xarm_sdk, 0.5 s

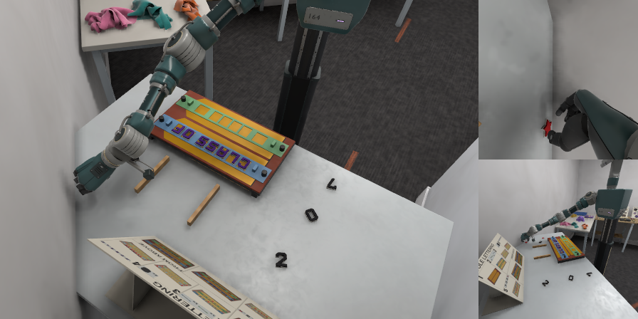R 613 -583 2, -21 -58 -79, 94 -34 0, 19, tips 15 23 125, 15 70 126, 6 43 74, -10 40 66, -21 39 59. Base. Camera 1084 -85 886, -60 -7 -79, -20 98 6
arm.set_servo_cartesian([612.7, -582.7, 2.5, 179.9, 37.8, 70.1])
arm.set_gripper_position(165)
arm.move_thumb(15.0, 23.1, 124.6)
arm.move_index(15.0, 70.5, 125.6)
arm.move_middle(6.5, 43.0, 73.7)
arm.move_ring(-9.8, 40.0, 66.0)
arm.move_little(-21.2, 38.7, 59.2)
base.move(0.0, 0.0, 0.0)

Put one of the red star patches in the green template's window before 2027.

arm.set_servo_cartesian([604.9, -596.7, -7.8, 179.5, 38.4, 69.4])
arm.set_gripper_position(158)
arm.move_thumb(14.9, 23.2, 124.6)
arm.move_index(14.8, 70.2, 125.6)
arm.move_middle(6.4, 43.4, 73.3)
arm.move_ring(-9.9, 40.0, 65.5)
arm.move_little(-21.0, 38.7, 59.0)
